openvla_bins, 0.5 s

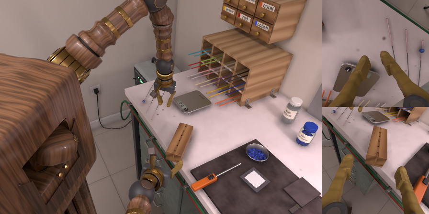R 18 188 846, 33 -22 92, 93 25 -27, 85. L 18 -22 1103, 1 69 72, -95 -22 22, 22. Camera 779, 1 -76 -66

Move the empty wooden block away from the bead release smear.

112 132 95 120 126 132 216 163 157 68 64 117 148 56
